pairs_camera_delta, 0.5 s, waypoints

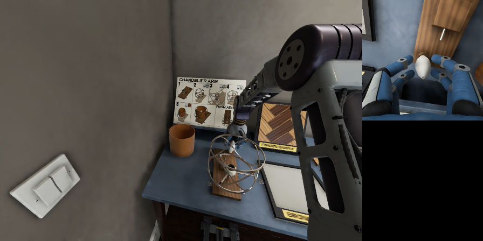R 285 137 741, -1 85 53, -100 1 -3, 37, tips 18 -26 147, 18 26 146, -18 26 147, -18 -26 147. Base. Camera 589, 0 -85 -53

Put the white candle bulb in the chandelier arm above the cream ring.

position x=+0 y=+7 z=+4 rotation rx=+0.1 ry=+0.0 rz=+0.0 grip=-2 thumb thumb_x=+0 thumb_y=+2 thumb_z=+0 index index_x=+0 index_y=-1 index_z=+0 middle middle_x=+0 middle_y=-2 middle_z=+0 ring ring_x=+0 ring_y=+2 ring_z=+0
